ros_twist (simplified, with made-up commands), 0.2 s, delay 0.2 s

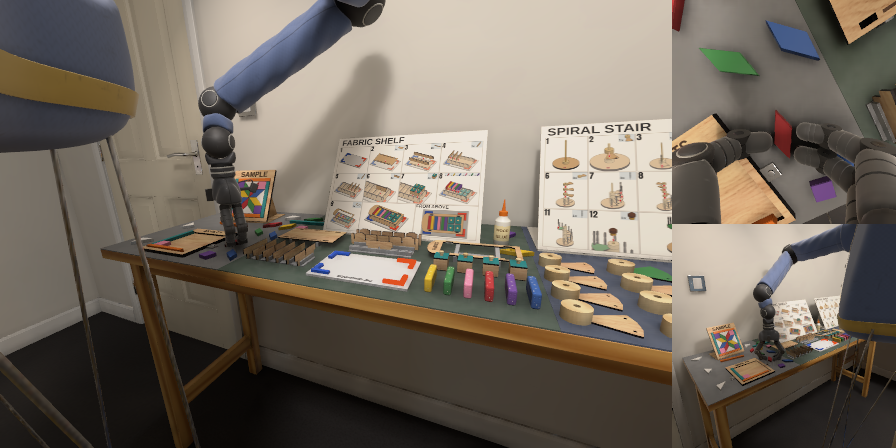R 547 -114 7, 0 -1 -100, -86 -50 0, 26, tips 0 -25 159, 15 23 160, -15 23 160. Camera -227 -426 254, 96 4 -26, 2 -100 -5

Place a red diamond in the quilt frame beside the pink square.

twist: {linear: {x: 0.001, y: 0.001, z: 0.002}, angular: {x: 0.00, y: 0.00, z: 0.05}}
gripper: {position: 0.013}
thumb: {thumb_x: 0.000, thumb_y: 0.007, thumb_z: 0.000}
index: {index_x: 0.000, index_y: -0.011, index_z: 0.000}
middle: {middle_x: 0.000, middle_y: -0.011, middle_z: 0.000}
